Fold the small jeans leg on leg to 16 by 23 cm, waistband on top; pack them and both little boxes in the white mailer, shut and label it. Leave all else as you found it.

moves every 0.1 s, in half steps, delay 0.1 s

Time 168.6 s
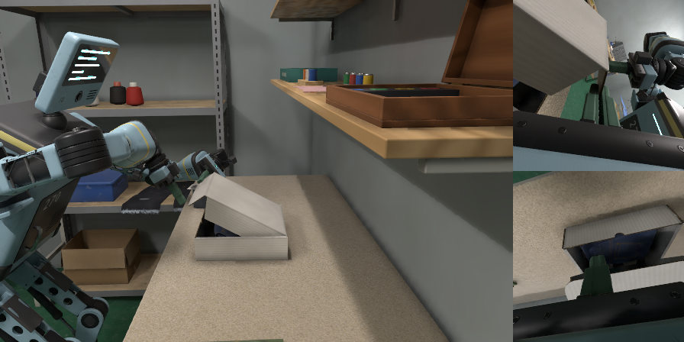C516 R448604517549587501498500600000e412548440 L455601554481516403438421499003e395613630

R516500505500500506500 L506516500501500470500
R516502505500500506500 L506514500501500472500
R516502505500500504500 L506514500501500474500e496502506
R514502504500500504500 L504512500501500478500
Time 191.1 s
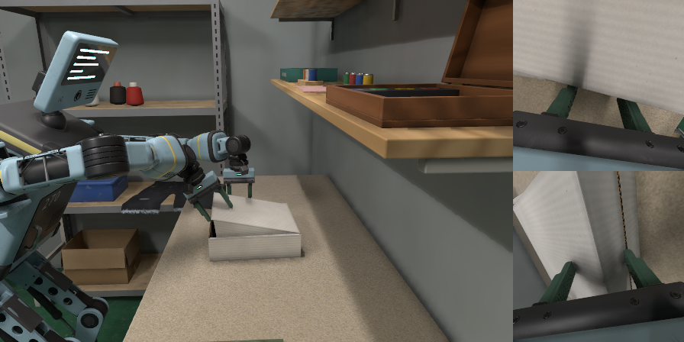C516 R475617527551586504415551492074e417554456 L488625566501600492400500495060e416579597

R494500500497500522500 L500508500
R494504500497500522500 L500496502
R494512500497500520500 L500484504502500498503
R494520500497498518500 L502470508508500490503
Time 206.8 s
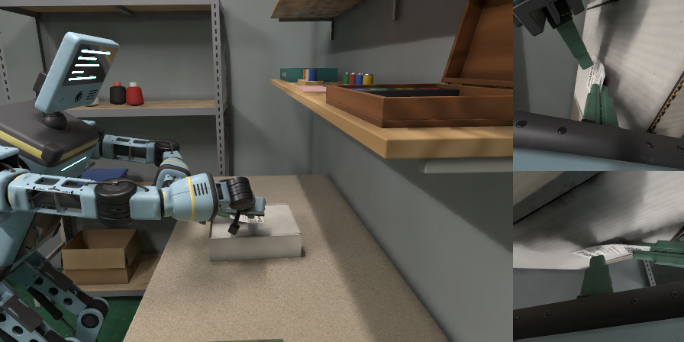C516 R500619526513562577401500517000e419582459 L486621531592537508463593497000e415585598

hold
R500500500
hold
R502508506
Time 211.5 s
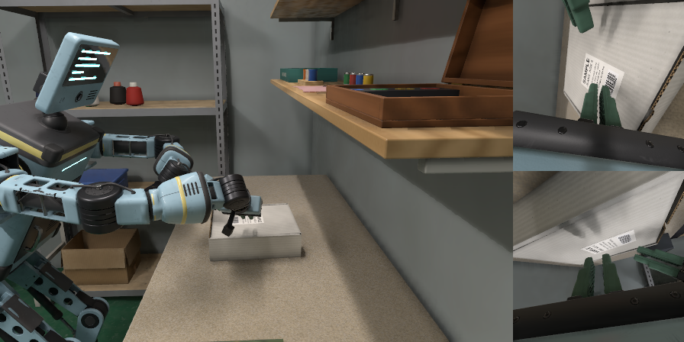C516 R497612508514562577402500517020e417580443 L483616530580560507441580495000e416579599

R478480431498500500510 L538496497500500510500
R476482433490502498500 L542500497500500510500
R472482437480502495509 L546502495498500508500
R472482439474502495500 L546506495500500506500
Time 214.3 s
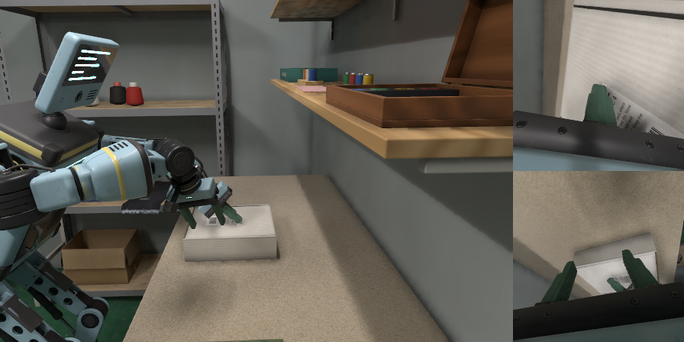C516 R474600466527590535404521519070e394561406 L489624526572569506431572494000e416582591

L470508499
L478508509e499498516
L485508518e499496520
L491508516
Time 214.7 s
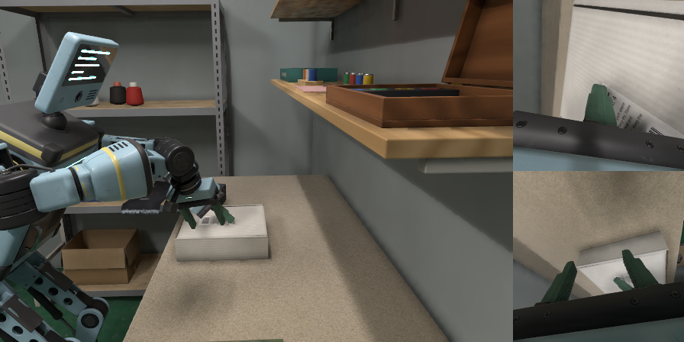C516 R474600465527590535404521519070e394561406 L484624526572570505431572494000e416582594

L498508510502498504500
hold
hold
L500502504
L500496500
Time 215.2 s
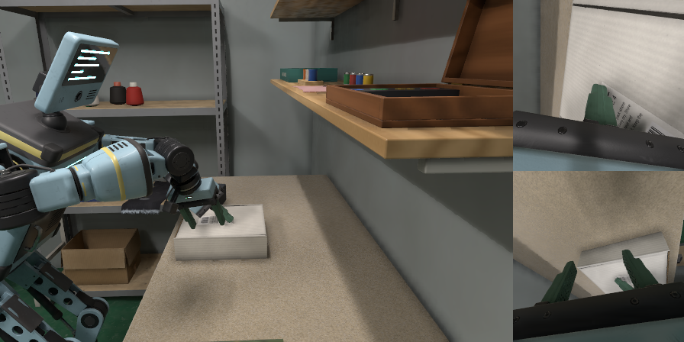C516 R474600465527590535404521519070e394561406 L483624527571570506430571494000e416581595

L500492500
L496488504
L477492523
L463500543
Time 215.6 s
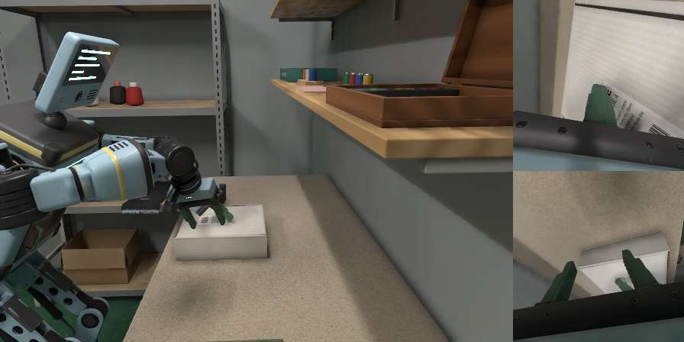C516 R474600466527590535404521519070e394561406 L483622527570571506430571494000e416580595

L471510533
L490518512
L500514498
hold
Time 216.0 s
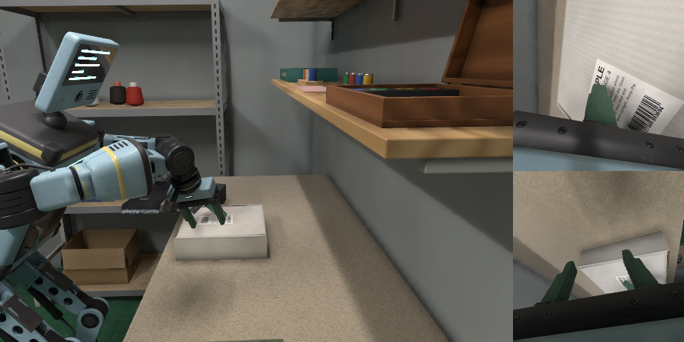C516 R474600466527590535404521519070e394561406 L478624534571571506430571494000e415581603

L502496498
L496488498
L474488497
L454496499e500492510
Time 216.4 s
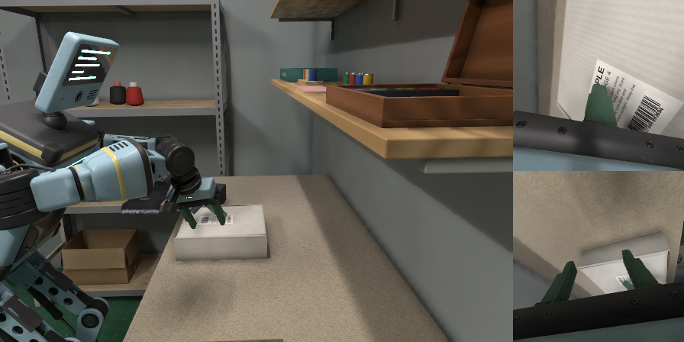C516 R474600466527590535404521519070e394561406 L477623533570571506430571494000e415581603

L466508499
L488516500
L498516500
L500506500
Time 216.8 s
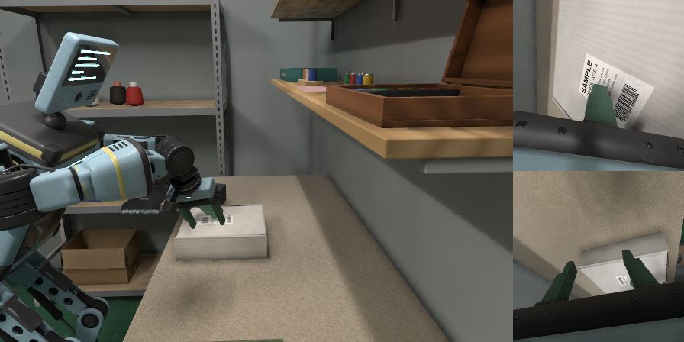C516 R474600466527590535404521519070e394561406 L471624533571571506430571494000e415581604

L500496500
L496486500
L476486499
L458496499
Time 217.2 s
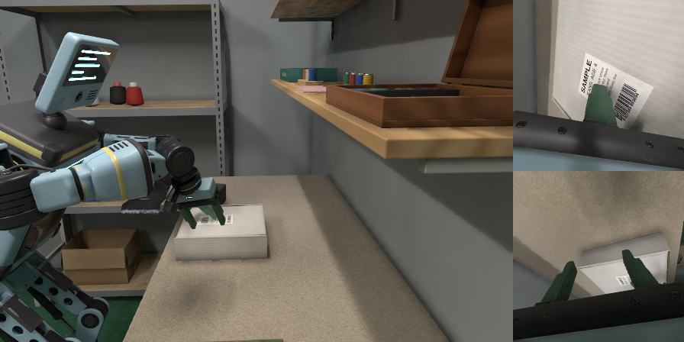C516 R474600466527590535404521519070e394561406 L470623533571571506430571494000e415580604

L470510499
L490518500
L500514500
hold
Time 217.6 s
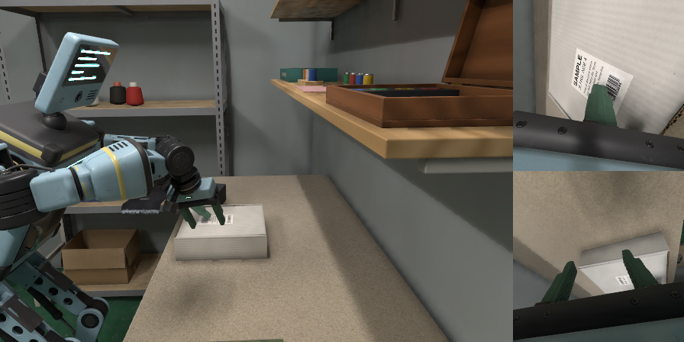C516 R474600466527590535404521519070e394561406 L464624533570571506430571494000e415582605

L502496500
L498486500
L480486499
L464494499
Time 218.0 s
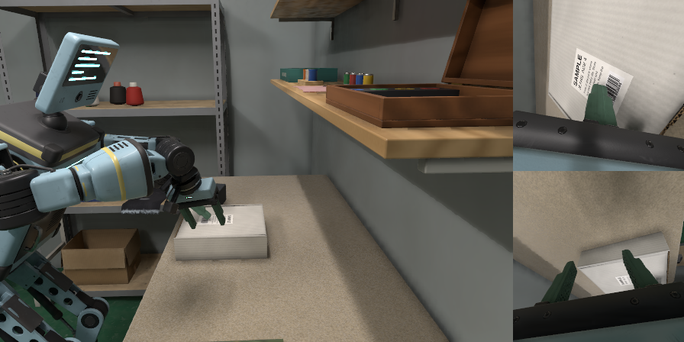C516 R474600466527590535404521519070e394561406 L464623533570571506430571494000e415581605

L472508499
L490518500
L500516498
hold
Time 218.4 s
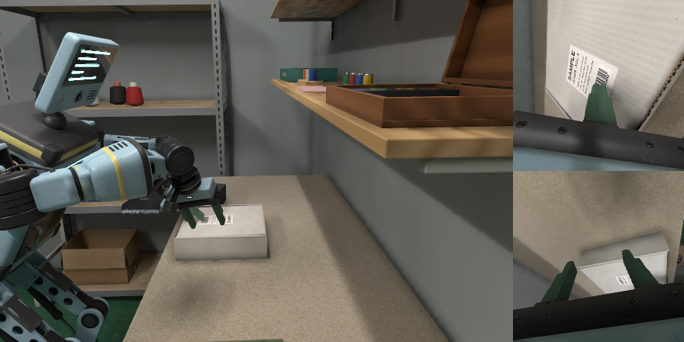C516 R474600466527590535404521519070e394561406 L459624533571571506430571494000e415583606

hold
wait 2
L500496500
L500486500500500502514e502482502
L494472502500500500510e502476502
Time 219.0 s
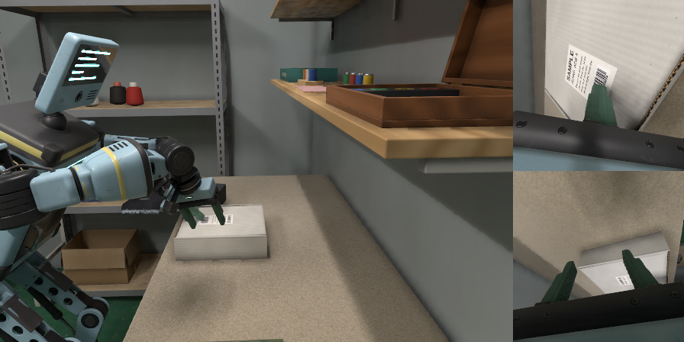C516 R474600466527590535404521519070e394561406 L459624533571571506430571494000e415583606

L488464504500500500515
L488468514500500502500
L491472518500500504500
L496484512
